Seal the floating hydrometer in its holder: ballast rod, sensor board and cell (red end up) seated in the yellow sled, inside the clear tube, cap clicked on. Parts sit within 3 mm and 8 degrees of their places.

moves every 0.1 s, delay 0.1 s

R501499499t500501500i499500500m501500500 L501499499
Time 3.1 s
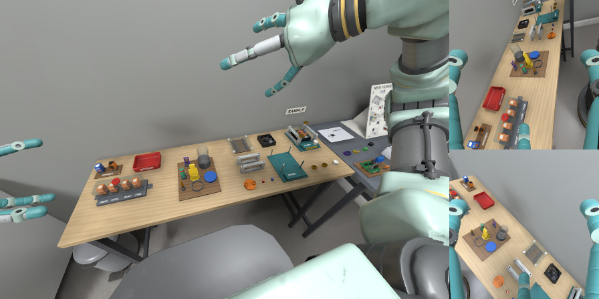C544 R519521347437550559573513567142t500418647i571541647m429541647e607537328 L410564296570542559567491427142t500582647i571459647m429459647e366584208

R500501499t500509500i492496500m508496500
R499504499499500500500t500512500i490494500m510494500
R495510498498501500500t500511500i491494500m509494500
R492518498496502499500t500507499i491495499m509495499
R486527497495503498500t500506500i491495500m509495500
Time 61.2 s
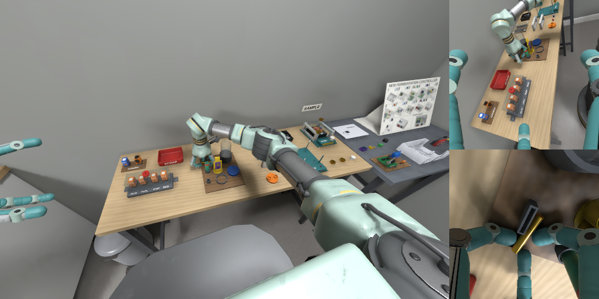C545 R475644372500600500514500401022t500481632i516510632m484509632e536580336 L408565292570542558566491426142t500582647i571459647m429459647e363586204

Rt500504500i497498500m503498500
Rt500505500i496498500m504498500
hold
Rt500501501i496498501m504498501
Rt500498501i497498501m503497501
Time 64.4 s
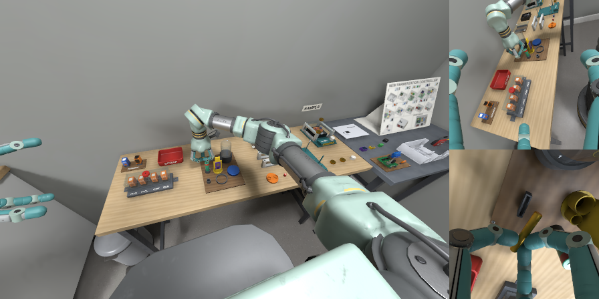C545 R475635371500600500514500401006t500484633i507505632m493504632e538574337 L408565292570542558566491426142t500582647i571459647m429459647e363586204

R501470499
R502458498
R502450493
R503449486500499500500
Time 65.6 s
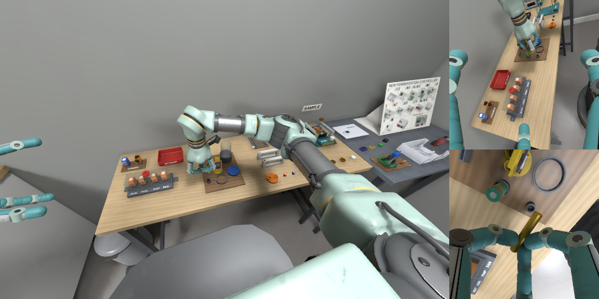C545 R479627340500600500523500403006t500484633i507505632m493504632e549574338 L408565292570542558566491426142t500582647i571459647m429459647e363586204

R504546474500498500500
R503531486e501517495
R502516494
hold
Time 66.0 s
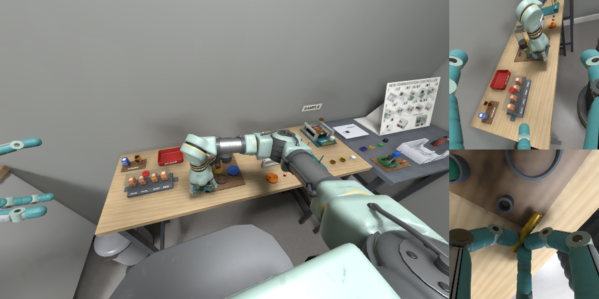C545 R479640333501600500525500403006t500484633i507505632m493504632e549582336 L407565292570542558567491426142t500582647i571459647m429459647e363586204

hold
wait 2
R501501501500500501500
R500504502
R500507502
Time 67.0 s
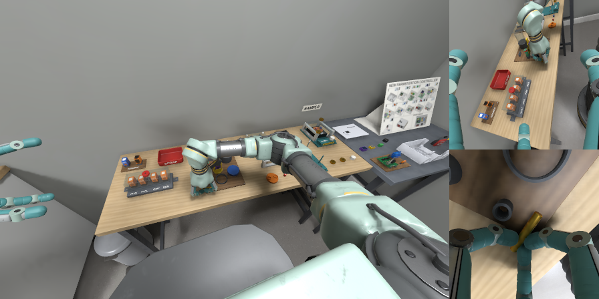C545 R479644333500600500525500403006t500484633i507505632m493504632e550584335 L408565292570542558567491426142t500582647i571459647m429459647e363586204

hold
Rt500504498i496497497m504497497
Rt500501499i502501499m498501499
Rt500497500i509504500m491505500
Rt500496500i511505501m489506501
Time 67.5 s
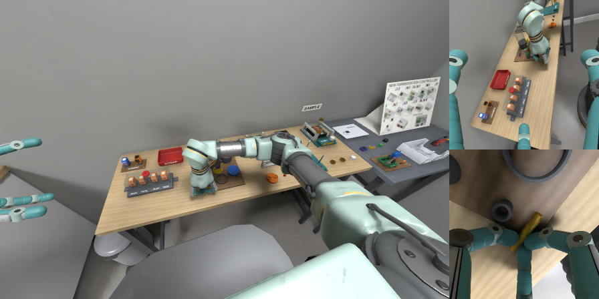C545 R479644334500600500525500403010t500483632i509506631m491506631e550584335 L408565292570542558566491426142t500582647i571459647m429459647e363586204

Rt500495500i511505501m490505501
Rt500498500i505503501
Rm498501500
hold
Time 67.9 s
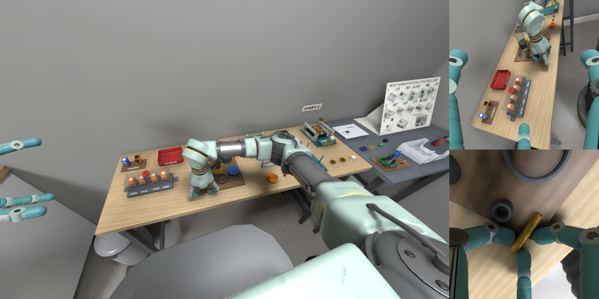C545 R479644334500600500525500403026t500479633i518511633m482511633e550584335 L408565292570542558566491426142t500582647i571459647m429459647e363586204

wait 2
R501492500500496500500
R501484500500492500500
R500478499500481500500
R500476499500470500500
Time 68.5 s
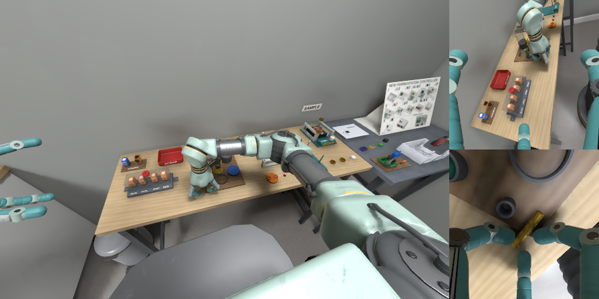C545 R479640334500600500533500406026t500479633i518511633m482511633e550581336 L408565292570542558566491426142t500582647i571459647m429459647e363586204

R499476498500461500500
R499477499500458500500
R499482499500464500500
R499487499500474500500
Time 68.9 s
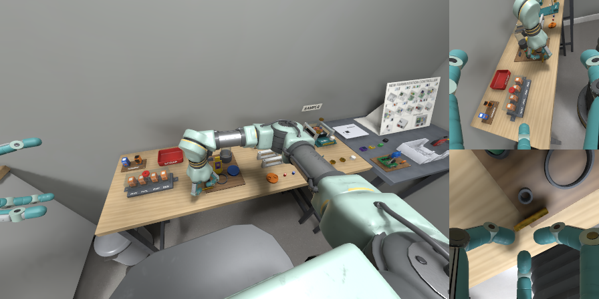C545 R478633334500600500571500430026t500479633i518511633m482511633e549572339 L407565292570542558567491426142t500582647i571459647m429459647e363586204

R500493499499485500500
hold
R501498499
hold
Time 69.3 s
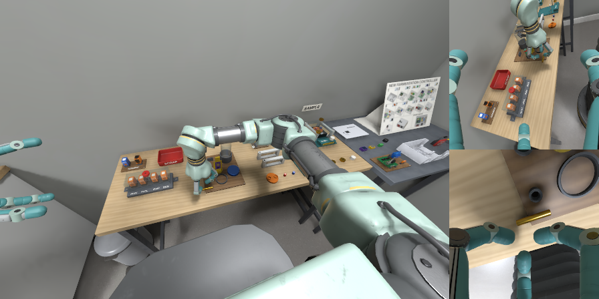C545 R478632333500600500580500440026t500479633i518511633m482511633e548570339 L408565292570542558566491426142t500582647i571459647m429459647e363586204

hold
Rt500498502i502501502m498501502
Rt500485511i513507511m487507511
Rt500466515i532518516m468519516
Rt500451511i545526511m455526511
Rt500457503i539523502m461523502
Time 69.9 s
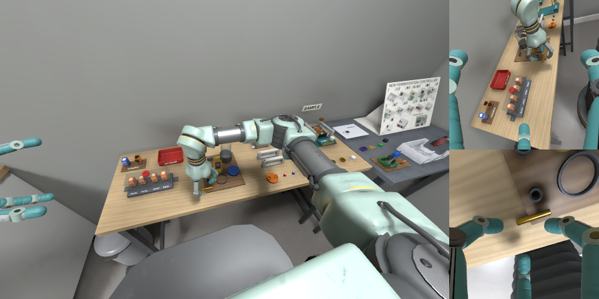C545 R478631333500600499580500440094t500445648i548528649m452528649e548570339 L408565292570542558566491426142t500582647i571459647m429459647e363586204

Rt500473498
Rm491505498
hold
hold
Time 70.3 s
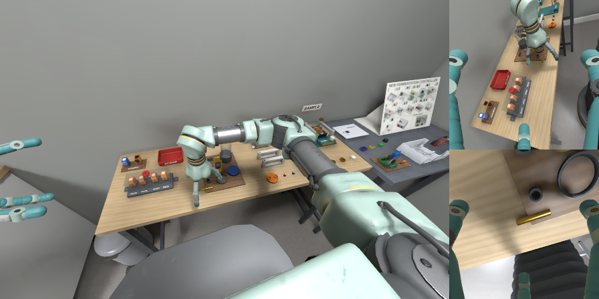C545 R478631333500600499580499440142t500419647i571541647m429541647e548570339 L408565292570542558566491426142t500582647i571459647m429459647e363586204

R501499499501496499500t500512500i493496500m508495500
R501499500501491498500t500514500i490494500m510494500
R500500500501482495500t500511500i490494500m509495500
R500500500501474492500t500507500i491495500m509495500
R499501500500465488500i490494500m509495500
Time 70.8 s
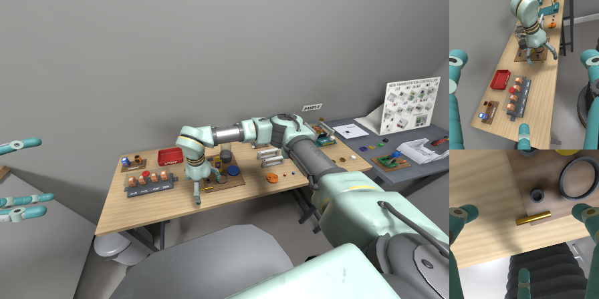C545 R478632333503600500585498447124t500432647i561535647m439535647e547568339 L408565292570542558567491426142t500582647i571459647m429459647e363586204

R499501500499459486500t500505500i490494500m509495500
R499502500497455484500t500505500i491494500m509495500
R499502500495454484500t500507500i490494500m509495500e461481494
R499502500492454483500t500507500i490494500m509494500
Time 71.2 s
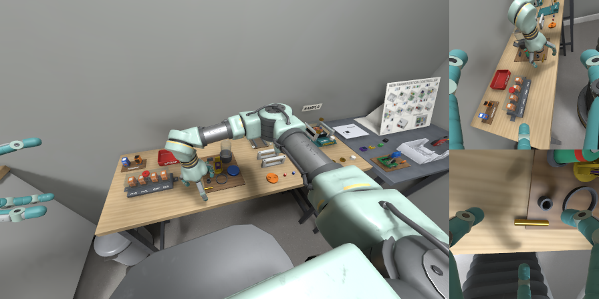C545 R478633334519598504598481495100t500439647i548528647m451528647e533558339 L407565292570542558567491426142t500582647i571459647m429459647e363586204

R499502500491454482500t500508500i490495500m509494500
R500502500489455482500t500508500i490494500m510494500
R499502500487455481500t500508500i489494500m510494500
R499502500484456481500t500508500i489494500m511494500
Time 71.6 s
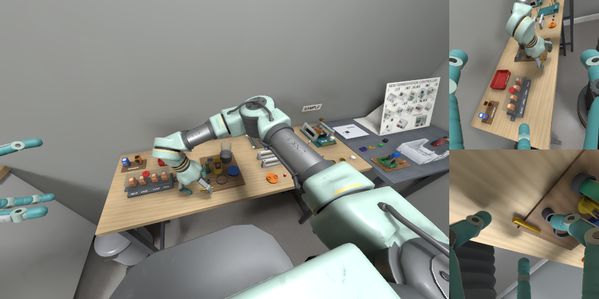C545 R477634334536593508581464547075t500449647i536521647m462521647e520553335 L408565292570542558567491426142t500582647i571459647m429459647e363586204

R499502500483458481500t500511500i489494500m511494500
R499501500483462482500t500512500i489494500m512494500
R500501500484468484500t500513500i493496500m511494500
R500501500488476488500t500513499i495497499m506497499
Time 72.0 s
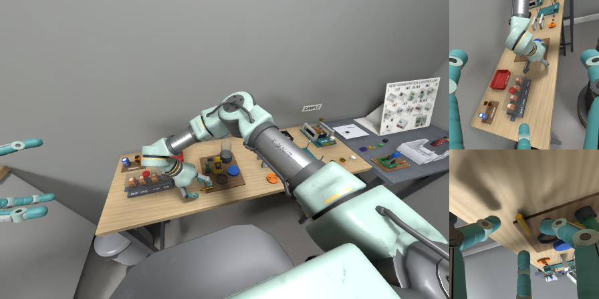C545 R477635334551585512540464584046t500462647i523514647m475514647e508550330 L408565292570542558567491426142t500582647i571459647m429459647e363586204

R501500500491484492500t500513499i496498499m504497499
R501499499495491495500t500504499i493496498m507496498
Rt500511495i481489491m519489491
R501499499t500502500i499500500m501500500
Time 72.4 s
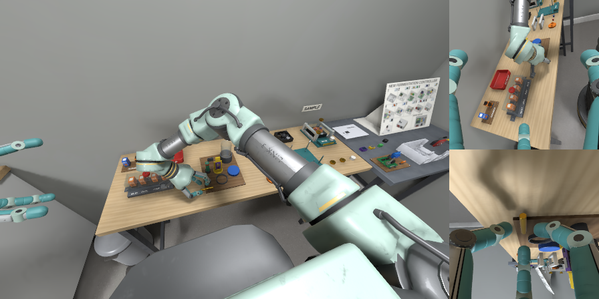C545 R477635335557581513520470593026t500475646i517510646m483510646e504550327 L408565292570542558566491426142t500582647i571459647m429459647e363586205

Rt500511497i490494495m510494495
Rt500497503i509505504m491505504
Rt500498502
Rt500495503i510506504m487508504
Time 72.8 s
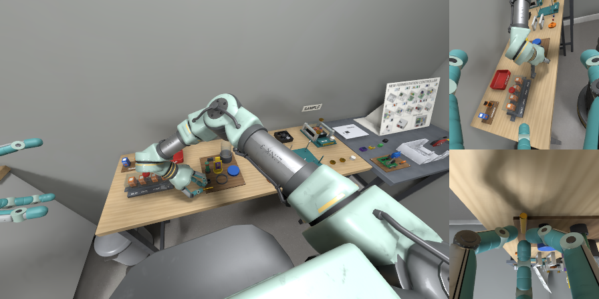C545 R477635335557581514520470593015t500480645i512507644m488507644e504550327 L408565292570542558566491426142t500582647i571459647m429459647e363586204

Rt500498501
hold
hold
hold
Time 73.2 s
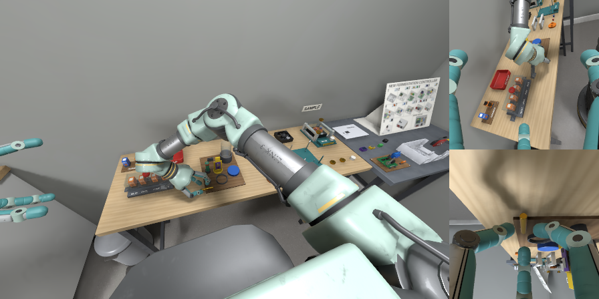C545 R477635335557581514520470593032t500477647i519511646m477513647e504550327 L408565292570542558566491426142t500582647i571459647m429459647e363586204

Rm499500500
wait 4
R502501499
R502504499
R502509498
R502512499
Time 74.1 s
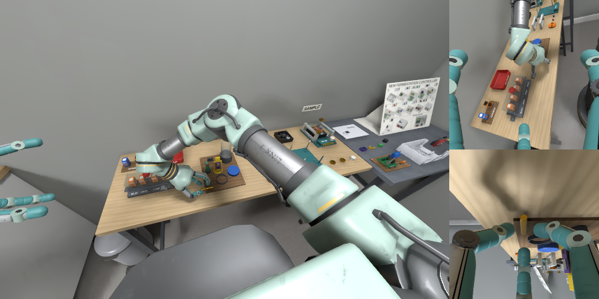C545 R477637335557581514520470593032t500477647i519511646m477513647e504551327 L408565292570542558566491426142t500582647i571459647m429459647e363586204

R502512499
R502509499
R501505499
hold
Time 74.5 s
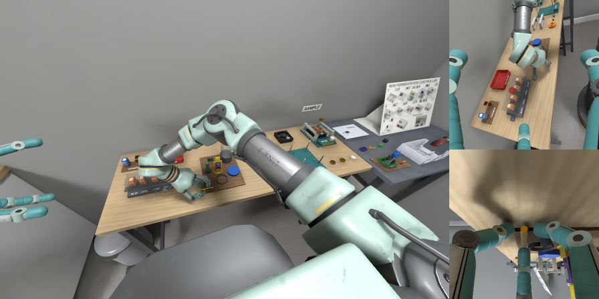C545 R478640334557581514520470593031t500478647i519511646m477513647e503554327 L408565292570542558567491426142t500582647i571459647m429459647e363586204

hold
Rt500498500
Rt500497501
Rt500496501
hold
R501501499t500495502
hold
R501502499
hold
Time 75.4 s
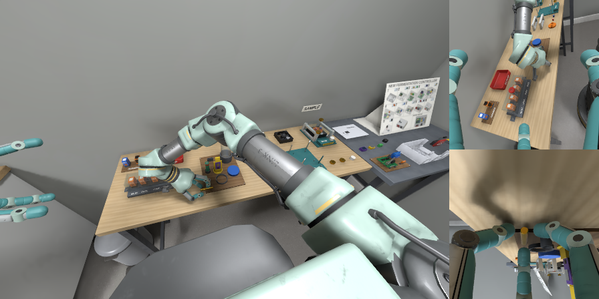C545 R477641335557581513520470593031t500478646i519511646m477513647e503554327 L408565292570542558567491426142t500582647i571459647m429459647e363586205

Rt500494503
Rt500493503
hold
Rt500498502i496497500
Rt500505502
Rt500509501
Rt500511500i498499500
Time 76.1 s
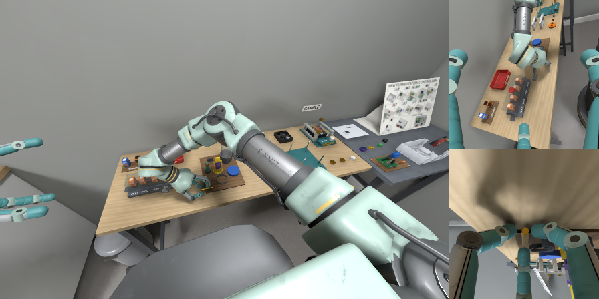C545 R477641334557581513520471594024t500484647i516509647m477513647e503554327 L408565292570542558567491426142t500582647i571459647m429459647e363586205

Rt500507499
Rt500500498
Rt500493498
Rt500489497i502500501
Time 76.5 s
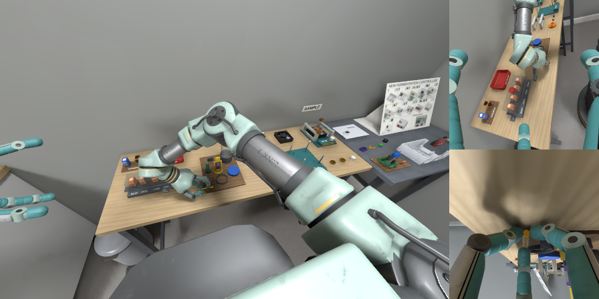C545 R477641334557581514520470593021t500487646i514509646m477513647e503554327 L408565292570542558567491426142t500582647i571459647m429459647e363586205

Rt500490499i502499501
Rt500494502i503499502
Rt500498504i504499502
Rt500502505
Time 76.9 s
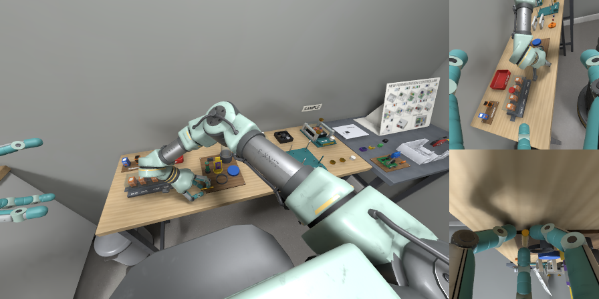C545 R477641334557581514520470593026t500481645i515508647m477513647e503554327 L408565292570542558566491426142t500582647i571459647m429459647e363586205

Rt500506504i505500501
Ri504500500
Ri503500499
R502500501t500497500i502500499
